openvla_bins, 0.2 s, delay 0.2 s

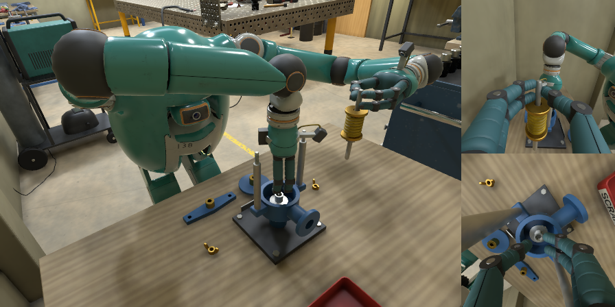R 107 61 610, 6 82 56, 0 56 -83, 18, tips 0 -18 146, 12 16 147, -12 17 147. L 260 -111 558, -82 37 -43, -56 -44 70, 5, tips 0 12 145, 12 -10 146, -12 -10 147. Base. Camera 536, -6 -82 -56

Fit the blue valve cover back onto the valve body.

109 107 147 128 128 129 66 128 126 128 128 130 128 128 130 128 128 128 128 128 128 128 0 128 128 128 128 128 128 128 128 128 128 128 128
